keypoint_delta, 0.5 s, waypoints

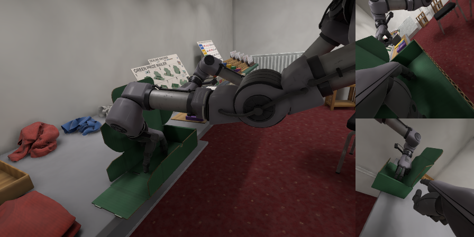R -7 291 820, -22 96 -18, -76 -28 -59, 0, tips 31 82 89, 30 143 97, 5 40 64, -11 37 59, -27 36 55. L -111 354 574, -9 99 7, -43 3 -90, 96, tips 16 10 123, 25 -99 126, 5 -107 125, -11 -40 66, -27 -38 59. Base. Camera 1150, -4 36 93, 99 11 0

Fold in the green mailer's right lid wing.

R521504460495499498495498499t500500500i500500500m500500500r500501500l500500500 L505512499505498508494502484t501498501i499507501m500500500r500500500l500500501 B500500500
